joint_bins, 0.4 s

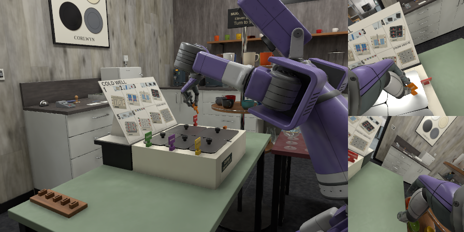R joints 139 102 -93 128 72 -65 34, 435 -401 243, 17 -2 -99, 98 -9 17, 32, tips 16 15 124, 15 80 125, 6 44 75, -10 40 66. L joints 139 13 -100 82 86 -80 97, 573 -42 243, -15 -24 -96, -89 -38 24, 0, tips 15 -37 124, 25 -50 126, 6 -52 126, -10 -43 56. Torso joints 391. Base. Camera -196 920 426, 67 -71 -19, -73 -68 -2

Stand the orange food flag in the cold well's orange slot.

128 128 127 128 127 129 128 85 128 128 128 128 128 128 128 128 128 128 128 128 125 112 128 156 126 128 167 0 128 128 128 128 128 128 128 128 128 128 128 128 129 128 128 128
